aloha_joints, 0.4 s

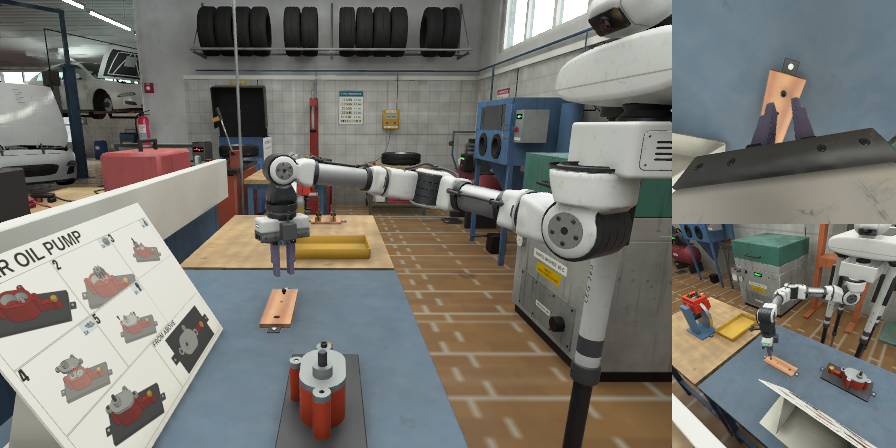R joints 57 93 -82 84 92 -99 -97, 796 -153 67, -1 1 -100, -83 -55 0, 22. Torso joints 534. Base. Camera 605 741 383, 8 -97 -23, -100 -8 0
[0.998, 1.619, -1.427, 1.458, 1.612, -1.725, -1.689, 0.20, 0.534, 0.000, 0.000, 0.000]

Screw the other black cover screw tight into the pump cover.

[1.004, 1.596, -1.439, 1.469, 1.587, -1.706, -1.707, 0.20, 0.534, 0.000, 0.000, 0.000]
